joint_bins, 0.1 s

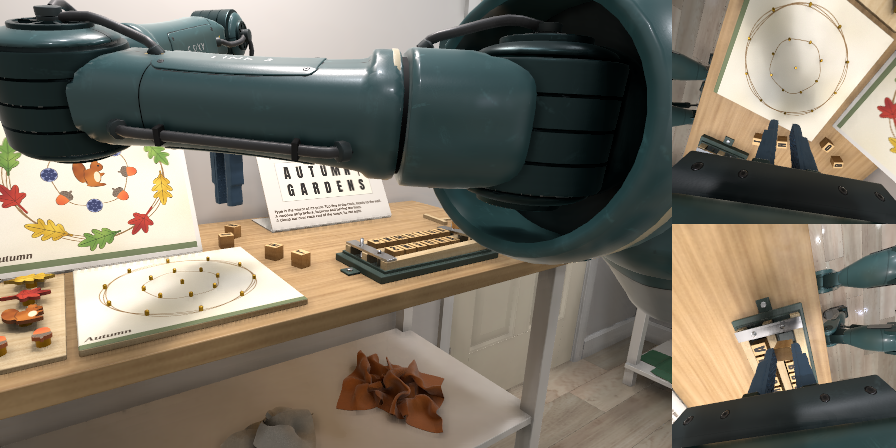R joints 91 29 -81 113 -84 99 -4, 377 -68 79, -1 -1 -100, -100 2 1, 22. L joints 94 57 -77 97 -85 105 -31, 463 302 119, -1 -2 -100, 95 30 -1, 18. Torso joints 275. Base. Camera -133 480 234, 83 -49 -25, -51 -86 2

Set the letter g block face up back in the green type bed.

128 130 127 114 126 128 139 0 128 128 128 128 128 128 128 41 128 128 128 128
